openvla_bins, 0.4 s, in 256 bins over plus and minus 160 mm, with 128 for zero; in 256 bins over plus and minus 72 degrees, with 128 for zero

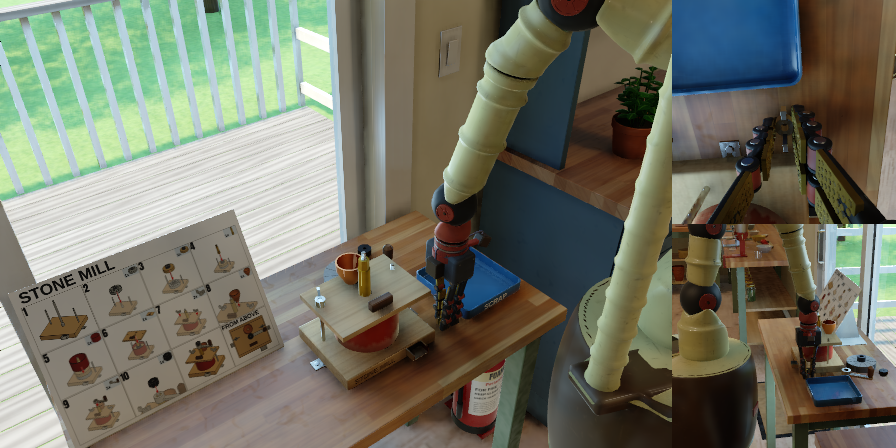R 227 190 1229, 4 82 57, 53 47 -71, 17. Camera 892, -5 -82 -56

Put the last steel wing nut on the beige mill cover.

124 73 89 128 127 127 18
